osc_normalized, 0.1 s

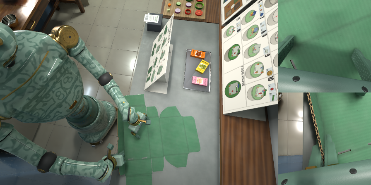R 531 -80 33, 6 46 -89, 77 54 33, 3. L 566 108 18, 41 1 -91, 1 -100 0, 110. Base. Camera 651 -7 975, -22 30 -93, 86 52 -4

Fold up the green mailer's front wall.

[0.009, 0.010, 0.004, -0.053, 0.076, 0.001, 1.00, 0.000, 0.000, 0.000, 0.000, 0.000, 0.000, -1.00, 0.000, 0.000, 0.000]
